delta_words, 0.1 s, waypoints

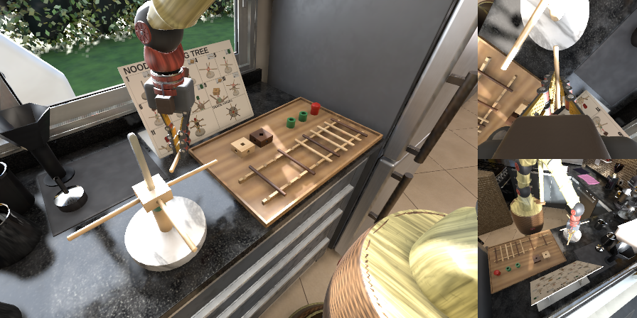R -155 387 477, -5 100 1, -99 -5 12, 9. Camera 536, -1 67 75, 100 1 0

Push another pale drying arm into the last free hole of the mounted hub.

R left 80 up 11 near 27 ccw 31 tipright 2 close 9
